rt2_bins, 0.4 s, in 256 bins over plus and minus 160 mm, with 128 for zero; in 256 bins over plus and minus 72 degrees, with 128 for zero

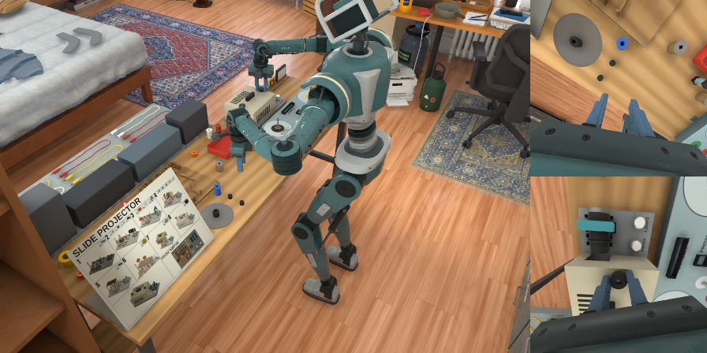R 524 -146 118, -1 0 -100, -96 -29 1, 28. L 274 397 150, -1 -1 -100, 38 -92 0, 37. Base. Camera -457 1410 1201, 39 -63 -67, -85 -52 -1

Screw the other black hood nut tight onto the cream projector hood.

0 128 128 128 127 128 81 195 128 128 128 128 128 128 169 128 128 128
